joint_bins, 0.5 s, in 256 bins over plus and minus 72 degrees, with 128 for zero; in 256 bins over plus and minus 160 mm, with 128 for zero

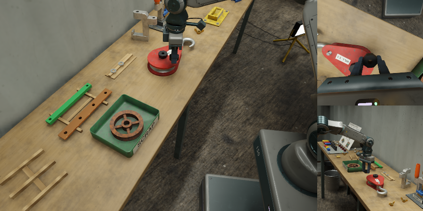R joints 73 46 49 86 -37 65 -21, 480 -386 98, -1 -1 -100, -7 100 -1, 36. Torso joints 465. Camera 465 313 639, 7 -63 -77, -99 -12 1

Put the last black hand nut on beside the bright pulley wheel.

135 146 143 102 111 147 27 0 128
